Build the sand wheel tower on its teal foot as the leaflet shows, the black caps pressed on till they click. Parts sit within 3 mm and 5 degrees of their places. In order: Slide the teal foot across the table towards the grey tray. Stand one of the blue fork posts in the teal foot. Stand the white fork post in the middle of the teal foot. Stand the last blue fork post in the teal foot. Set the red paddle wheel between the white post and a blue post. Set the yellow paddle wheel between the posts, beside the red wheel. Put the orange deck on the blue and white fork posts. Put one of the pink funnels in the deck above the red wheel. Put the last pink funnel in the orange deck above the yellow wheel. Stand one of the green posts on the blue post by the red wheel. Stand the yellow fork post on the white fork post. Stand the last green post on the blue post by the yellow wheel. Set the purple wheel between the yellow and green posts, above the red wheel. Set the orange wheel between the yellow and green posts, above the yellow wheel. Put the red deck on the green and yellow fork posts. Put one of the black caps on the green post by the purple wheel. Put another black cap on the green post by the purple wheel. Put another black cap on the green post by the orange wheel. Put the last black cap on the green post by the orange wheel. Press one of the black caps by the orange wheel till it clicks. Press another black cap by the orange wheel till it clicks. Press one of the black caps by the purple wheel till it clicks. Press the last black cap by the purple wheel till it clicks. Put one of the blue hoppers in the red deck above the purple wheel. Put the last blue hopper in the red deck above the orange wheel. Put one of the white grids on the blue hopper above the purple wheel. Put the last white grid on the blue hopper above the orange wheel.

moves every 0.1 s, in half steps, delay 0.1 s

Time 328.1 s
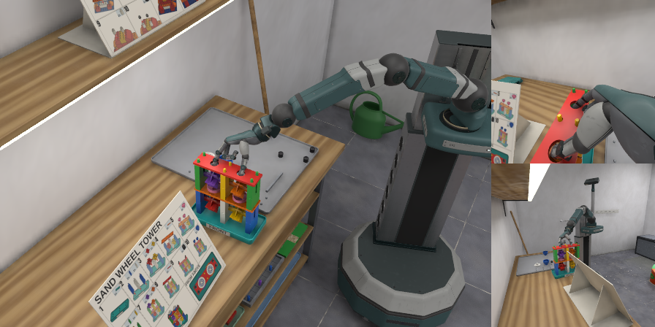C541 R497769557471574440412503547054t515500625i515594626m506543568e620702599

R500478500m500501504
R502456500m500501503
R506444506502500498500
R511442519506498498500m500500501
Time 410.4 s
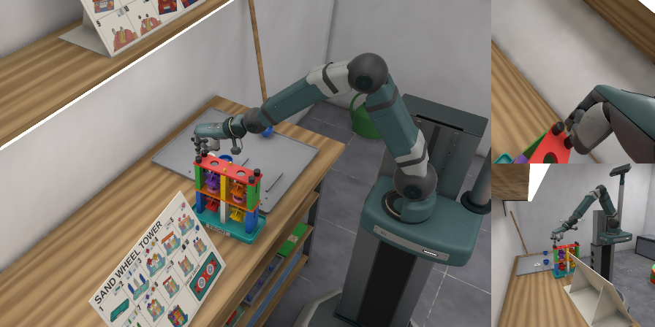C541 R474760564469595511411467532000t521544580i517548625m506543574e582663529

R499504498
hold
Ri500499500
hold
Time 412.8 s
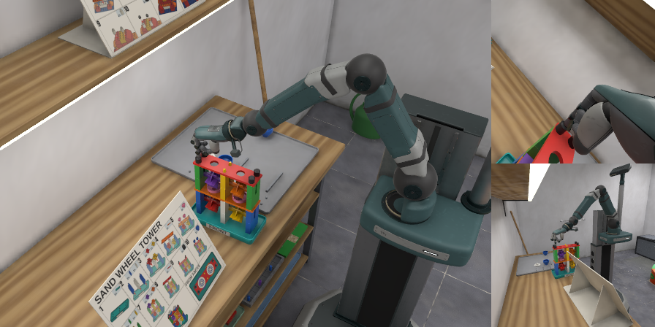C541 R474761563469595511411467532000t521544580i518547624m506543574e581664529

Ri499502501
R500508500
R498522501
R498538501
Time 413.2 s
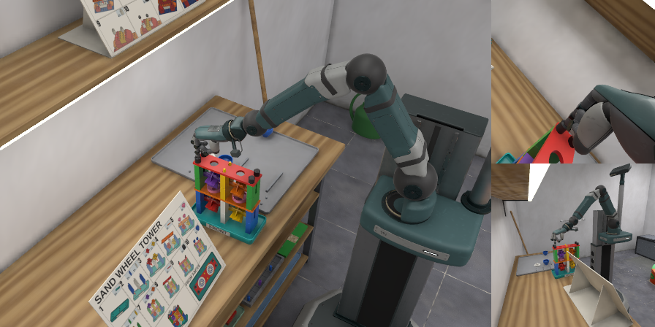C541 R474761563469594511411467532000t521544580i517548625m506543574e581664529

R501548502i500499500
R501554502i500499500
R499554502i500496499
Ri501494499
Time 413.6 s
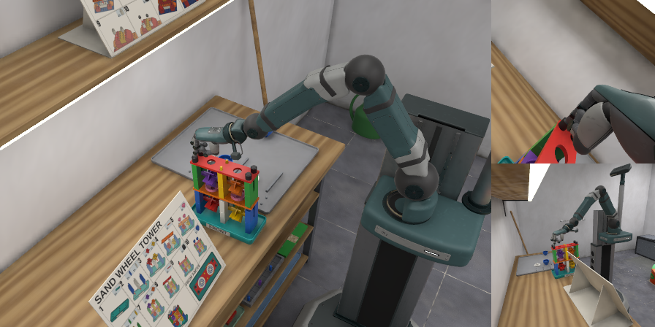C541 R474762563466593512412464532000t521544580i516557627m506543574e579665530

Ri502490498
R502546501i502486497
R504530501i502485496
R504512501i502483496
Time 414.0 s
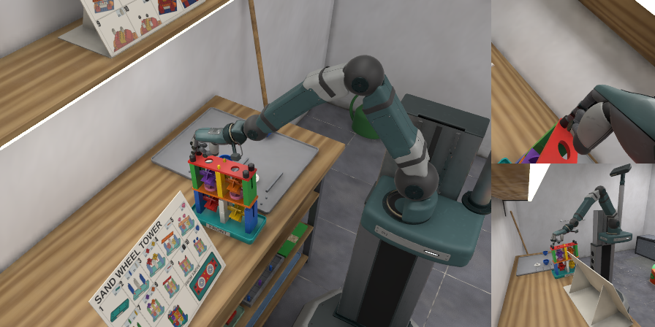C541 R474762563465593512412463531000t521544580i515561628m506543574e580665529

R502496501i503482495
R502488501i502485495
R501490502i502489496
Ri500499500
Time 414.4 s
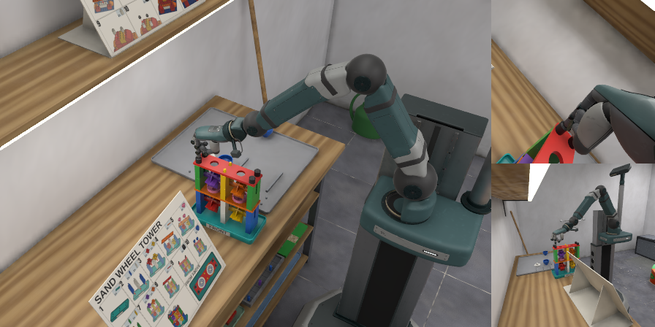C541 R474761563469594511411467532000t521544580i518544623m506543574e581664529

R500504500i500502501
R500512500
R500510500i500502501
Ri499502501
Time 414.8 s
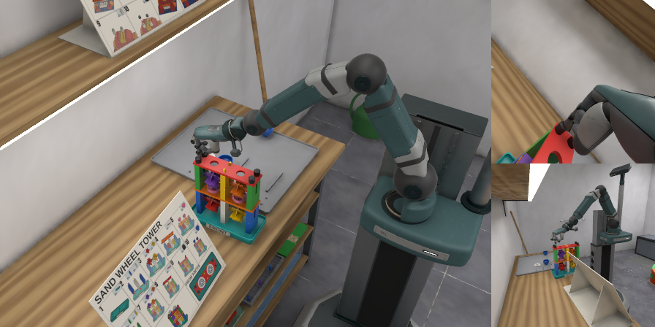C541 R474761563470595511411468532000t521544580i518544623m506543574e581664529

Ri499503501
Ri499503501
Ri499503501
R500490500i499503501
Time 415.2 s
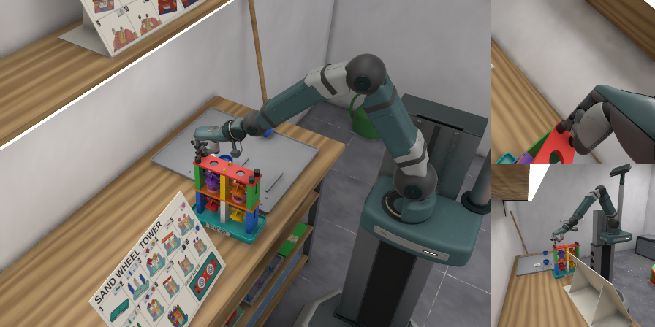C541 R474761563470595511411468532000t521544580i517547624m506543574e581664529

R498470501
R498458501i500501500
R502458499i500499500
R502472499
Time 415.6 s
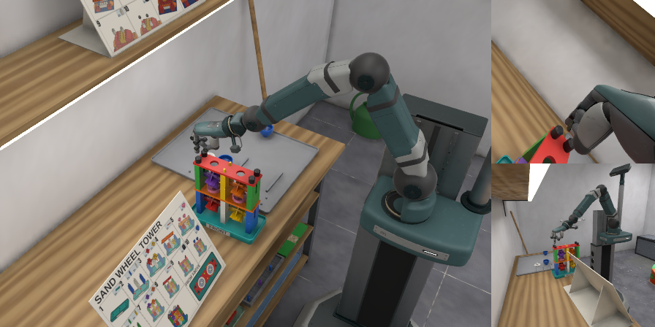C541 R474756563470595511411468532000t521544580i517549625m506543574e583662528

R500488500
hold
hold
hold
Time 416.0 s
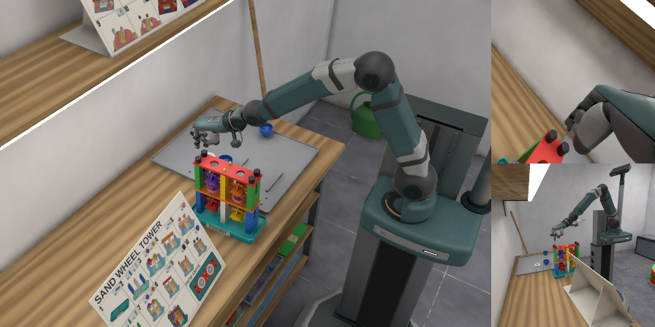C541 R474752563470595511411468532000t521544580i517548625m506543574e585661527

Rt500500504i500504501m500500502
Rt499497520i499521504m500501515
Rt496478540i500540504m498519539
Rt495454539i504549499m498543547
Rt496451523i505534497m499553534
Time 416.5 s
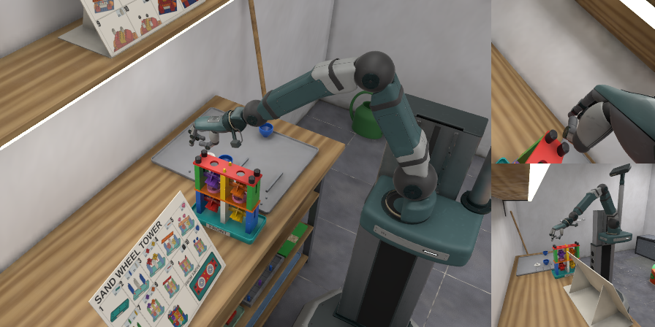C541 R474752563470595511411468532032t518525619i517586629m504559613e585661527

Rt498464504i504520495m500541512
Rt499483497m500524500
Rt499492498m500513499
Ri500502500
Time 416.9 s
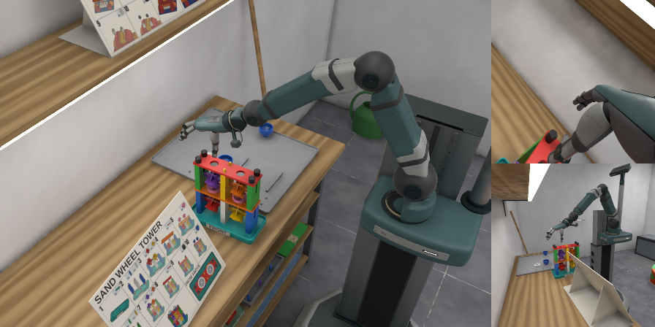C541 R474752563470595511411468532096t516490623i521604624m504601625e585661527

hold
hold
hold
R500482506501500498500t500509501i500487501m500490500
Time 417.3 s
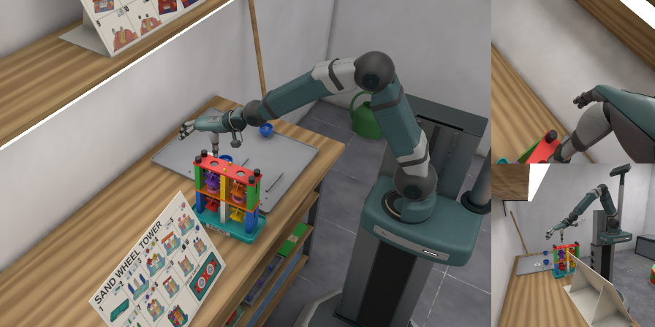C541 R474752563470595511411468532096t515487623i521606624m504606625e585661527

R501468516502500493500t500512501i500485501m500488500
R506478536503500482500t500514501i500488500m500488500
R510500555505498474500t500506500m500495500
R510512568505498469500m500499500
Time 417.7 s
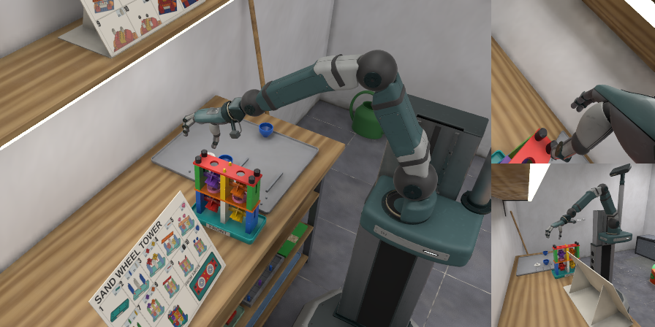C541 R476749570481597513408477531076t515501624i521590625m504593625e586661529

R510512568504496470500t500505500i500497500m500498500
R512508555503498476500t500502500i500500501m500497500
R509506539502498485500i500501500
R506502521i500501500
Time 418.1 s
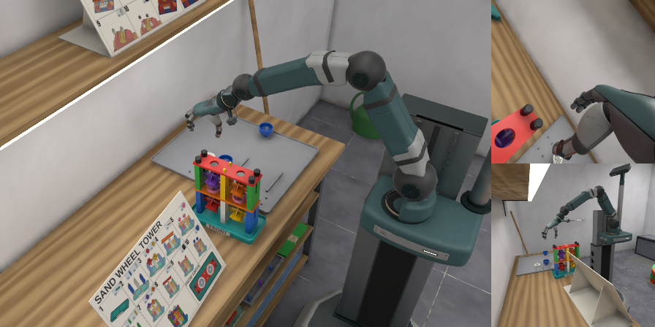C541 R478750581496599515404492528072t515504624i521590626m504591625e582664533

R502502508501500498500
hold
hold
R501498502500500500500 B499500499
B490500492
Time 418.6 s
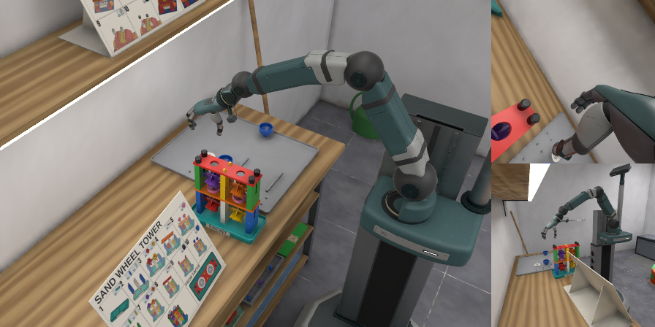C541 R479751583499599515404494528072t515504624i521590625m504591625e581665535

B475500480
R504500505 B461501468
B456502463
B460501466
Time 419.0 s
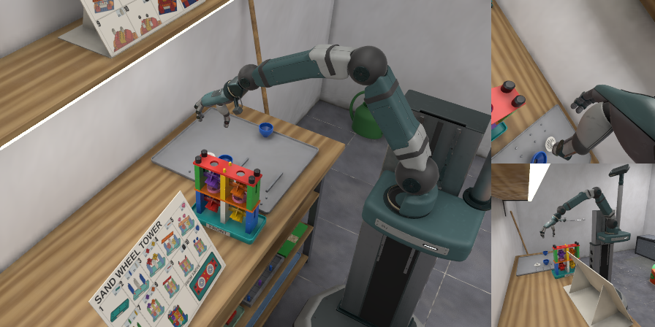C541 R489751604500599515406494534072t515504624i521590625m504591625e589665551

R498500494 B472501478
hold
hold
R496500495
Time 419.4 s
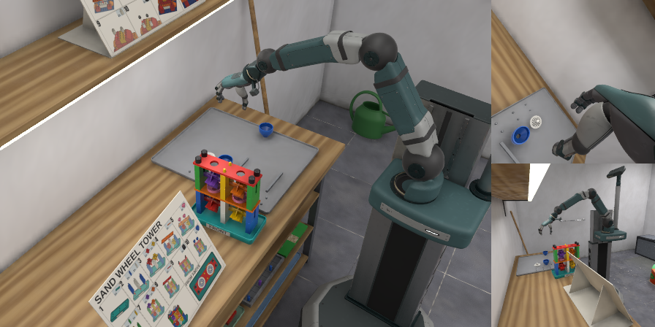C541 R499751620500599515408494540072t515504624i521590625m504591625e594665559

hold
hold
hold
hold
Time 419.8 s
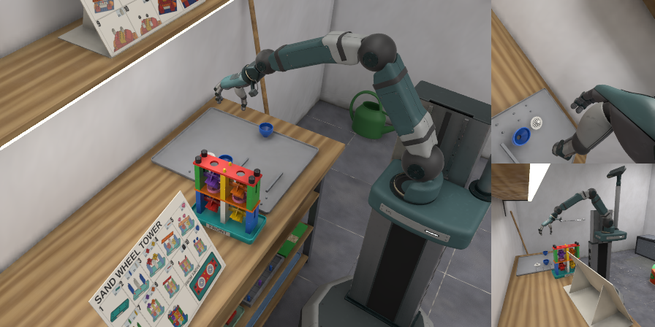C541 R498751619500599515408494539072t515504624i521590625m504591625e594665558

hold
hold
hold
R498518501
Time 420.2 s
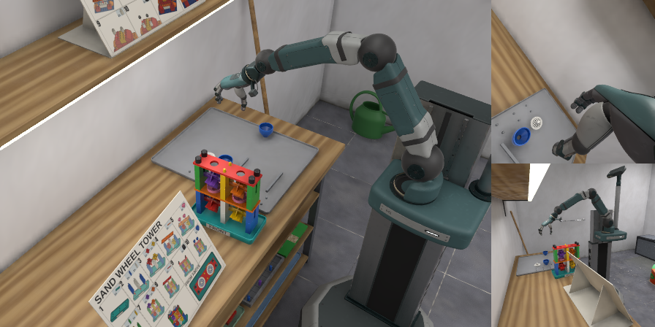C541 R498751619500599515408494539072t515504624i521590625m504591625e594665558

R496540502
R493566503
R491584504
R492594506
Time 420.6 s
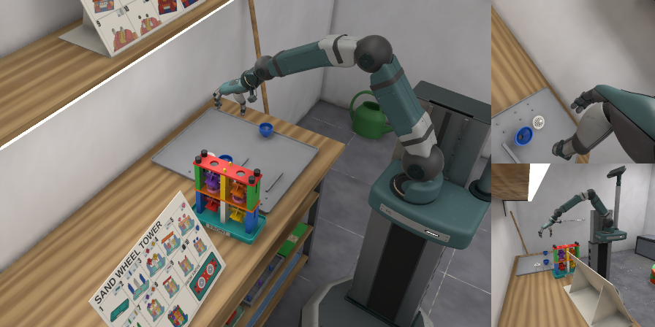C541 R497761619500599515408494539072t515503624i521590625m504591625e589670561

R492598506
R491600504
R491600504
R491598504
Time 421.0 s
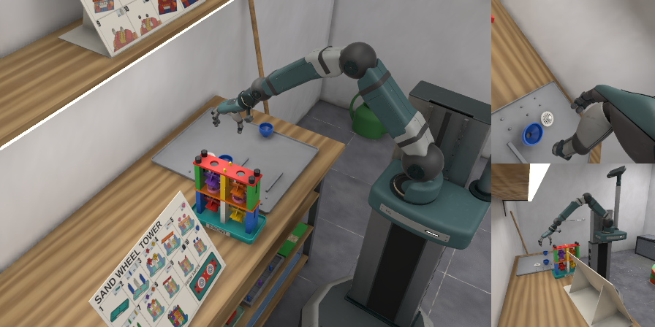C541 R495779620501599515408495539072t515503624i521590625m504591625e583676566

R491594504500500500500
R493586503
R494576502
R498556501
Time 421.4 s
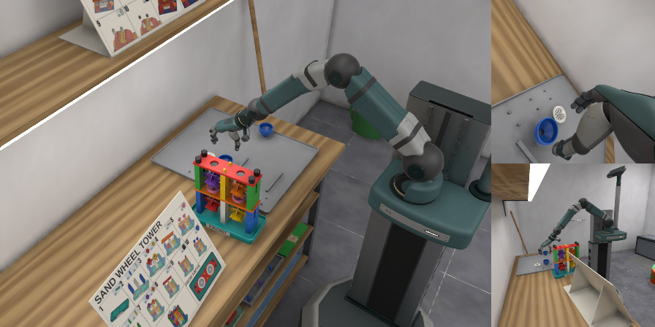C541 R493799621501599515408495539072t515503624i521590625m504591625e575688570

R500540500
R500520500
R500508500
hold
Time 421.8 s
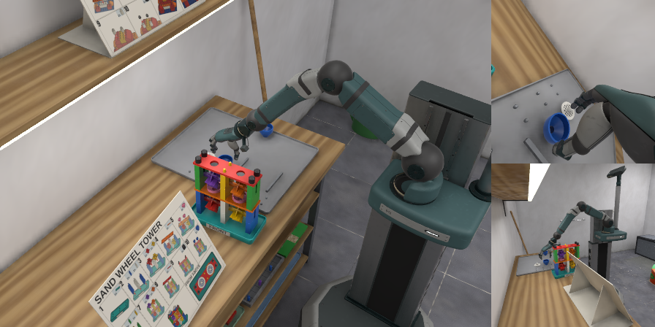C541 R493808621501599515408495539072t515503624i521590625m504591625e572694572

R500502500
hold
hold
hold
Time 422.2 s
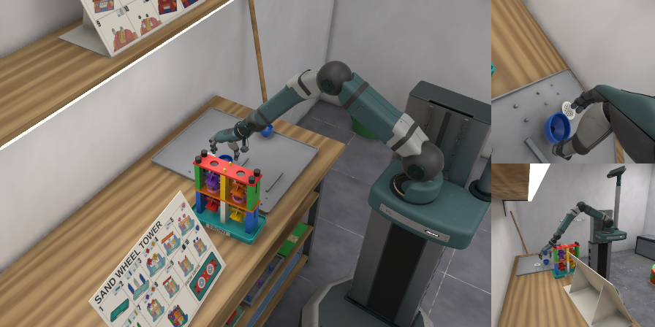C541 R493809621501599515408495539072t515503624i521590625m504591625e572694573

R499514498
R499530498
R499536498
R501532497
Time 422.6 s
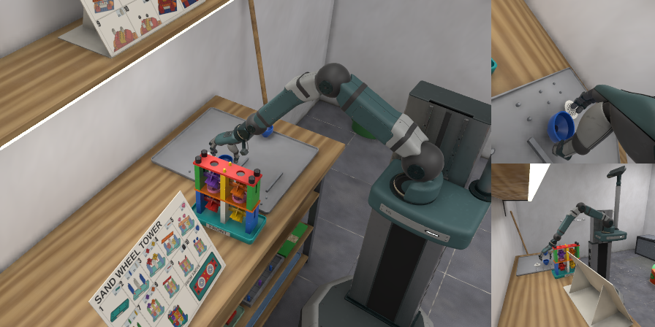C541 R493814621501599515408495539072t515503624i521590625m504591625e570698573

R502518499
R500506500
hold
hold
Rt500506500i500495500m500495500
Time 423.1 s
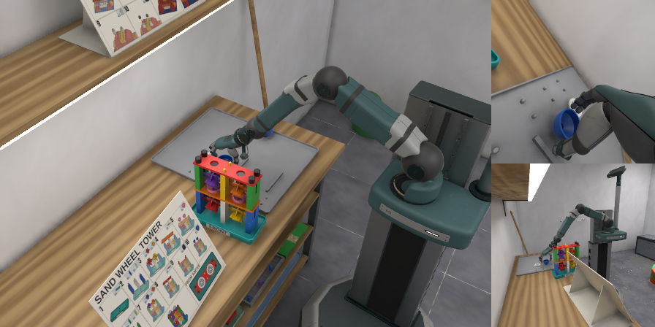C541 R493816621501599515408495539072t515503624i521590625m504591625e570699574

hold
Ri500495500m500495500
Rt500505500i500495500m500495500
Rt500505500i500495500m500495500
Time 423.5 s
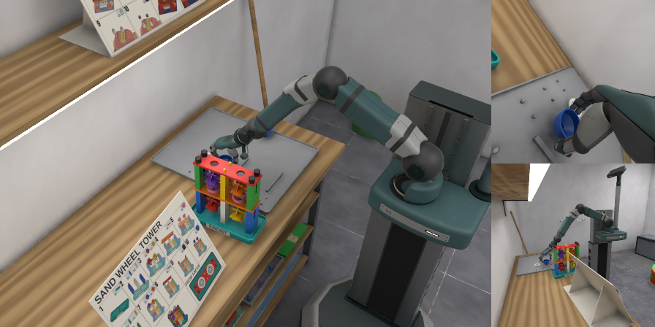C541 R493816621501599515408495539061t515509624i521585625m504585625e570699574

Rt500505500i500495500m500495500
Rt500504500i500495500m500495500
Rt500499500i501500500m499500500
Rt500504500i500498500m500499500
Rt500509500i500496500
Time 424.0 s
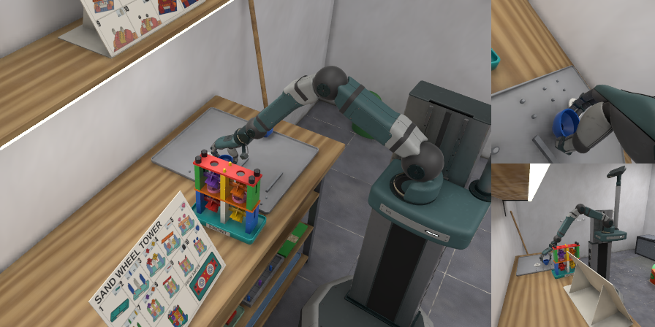C541 R493816621501599515408495539055t515511624i521581625m504581625e570699574

R500496500m500498499
R500480500t500508499i500495499m500496499
R500458500i500494499
R500438500
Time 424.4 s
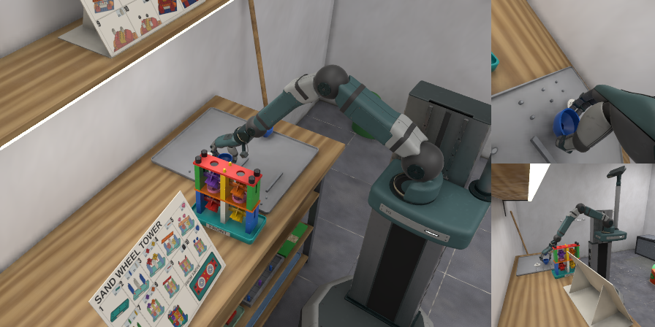C541 R493814621501599515408495539052t515513625i521580625m504581625e570698573

R502426499
R500410500
R499400498
R499400494500498500500
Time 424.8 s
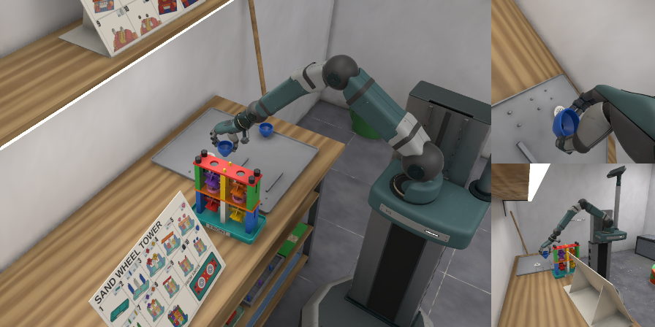C541 R493797621500599515408494539052t515513624i521580625m504580625e575688570

R497408484t501509500
R493422464499494498500
R490436441499490498500
R486444423500488500500
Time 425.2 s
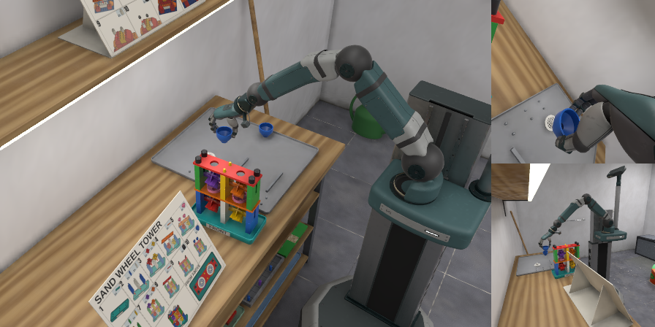C541 R492778616500599515407495536052t515513625i521580625m504580625e581677565

R485448410500486500500
R489450404500486500500
R491450404498486501500
R496448404497484499500
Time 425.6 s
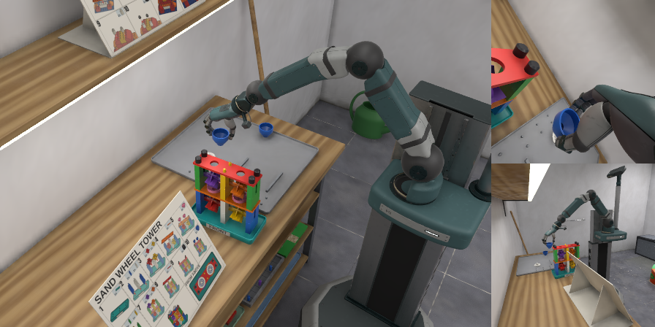C541 R489766595498599515403494525052t515513625i521580625m504580625e587668553

R497448403499484498500
R500446404500484500500
R504448404498484501500
R506450408498486501500
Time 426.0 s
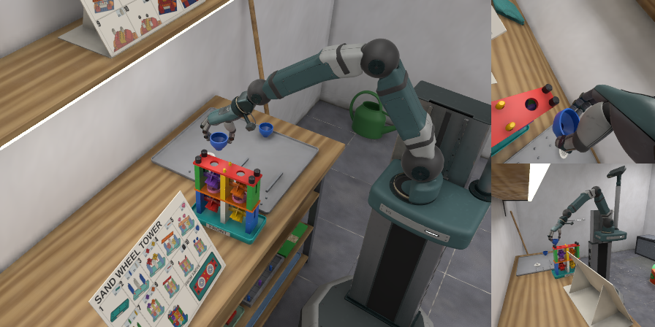C541 R489756577496599514401494515052t515513625i521580625m504580625e592663546

R507454414497486499500
R507462431499488498500
R505474452499492498500
R502486475
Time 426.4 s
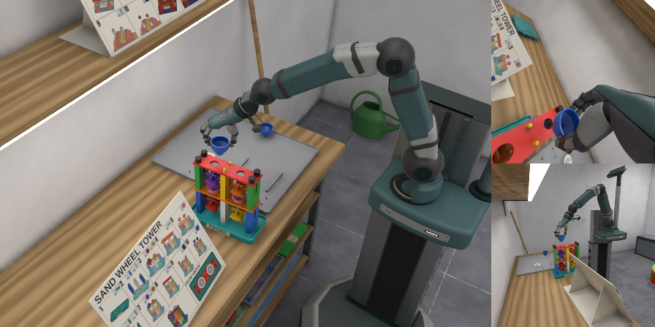C541 R491747562495599514400495506052t515513625i521580625m504580625e600658540

hold
hold
hold
R490508498500498500500
R480518498
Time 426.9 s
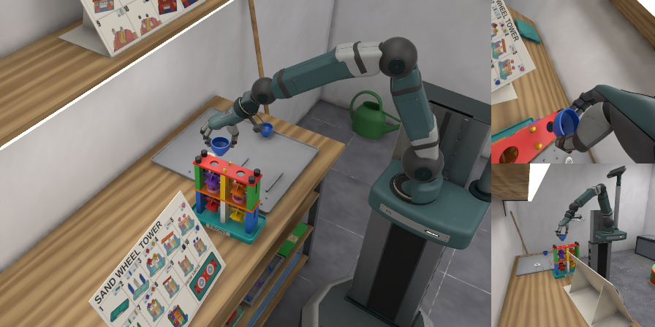C541 R491746560496599513400495505052t515513625i521580625m504580625e600658539

R476532500499498498500
R480540498501498497500
R488534498
R496524500
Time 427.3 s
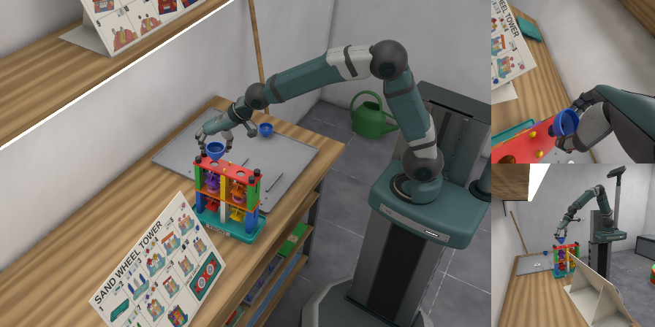C541 R487752559497599513400496503052t515513625i521580625m504580625e595660540

R500514500
R500506500
R499502498
hold
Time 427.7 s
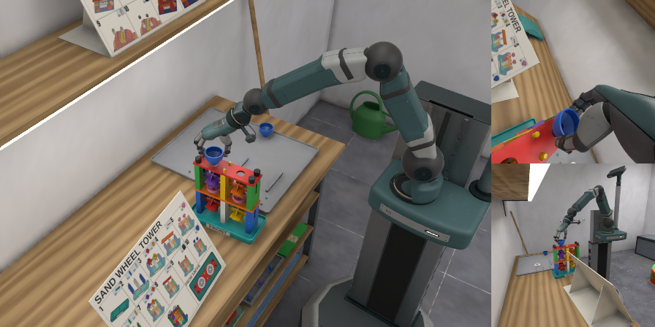C541 R486756559497599513400496503052t515513625i521580625m504580625e593661540

hold
hold
R501502508
R501504513500502500500
R500506511
